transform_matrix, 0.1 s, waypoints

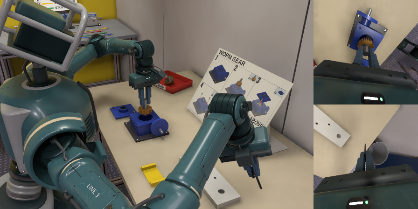R 453 -388 184, 44 0 -90, 74 -57 36, 4. L 384 161 125, -1 1 -100, -98 -21 0, 16. Base. Camera 29 -831 666, 33 82 -47, 92 -38 -2
right matrix: 0.508 0.742 0.437 0.453 0.824 -0.566 0.002 -0.388 0.249 0.359 -0.899 0.184; gripper: 0.004
left matrix: 0.209 -0.978 -0.007 0.384 -0.978 -0.209 0.009 0.161 -0.010 0.005 -1.000 0.125; gripper: 0.016
base: 0.000 0.000 0.000

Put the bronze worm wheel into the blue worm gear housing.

right matrix: 0.506 0.741 0.442 0.453 0.825 -0.565 0.001 -0.387 0.250 0.364 -0.897 0.185; gripper: 0.000
left matrix: 0.209 -0.978 -0.007 0.384 -0.978 -0.209 0.009 0.161 -0.010 0.005 -1.000 0.091; gripper: 0.000
base: 0.000 0.000 -0.001
